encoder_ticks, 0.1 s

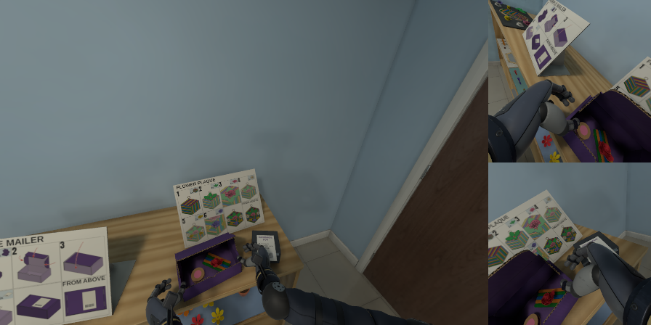R joints 10 39 -53 120 -28 -66 147, 497 -134 127, 66 55 -52, 61 -79 -6, 28, tips 15 26 124, 23 68 125, 7 69 125, -10 41 66, -21 39 59. L joints 11 28 -63 120 -38 -91 154, 459 106 127, 77 -35 -53, -36 -93 10, 35, tips 15 -22 125, 24 -71 126, 6 -72 125, -10 -39 65, -22 -39 59. Torso joints 806. Base. Camera 137 -27 725, 84 -26 -48, -29 -96 0
2163,2495,1442,3413,1727,1301,3716,28,15,26,124,23,68,125,7,69,125,-10,41,66,-21,39,59,2178,2365,1336,3414,1613,1013,3801,35,15,-22,125,24,-71,126,6,-72,125,-10,-39,65,-22,-39,59,806,0,0,2048

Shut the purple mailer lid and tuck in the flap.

2148,2558,1444,3457,1684,1298,3700,28,15,25,124,23,68,125,7,69,125,-10,41,66,-22,40,58,2172,2465,1350,3506,1679,1040,3762,35,15,-21,125,24,-72,126,6,-72,126,-10,-39,66,-21,-39,59,806,0,0,2048
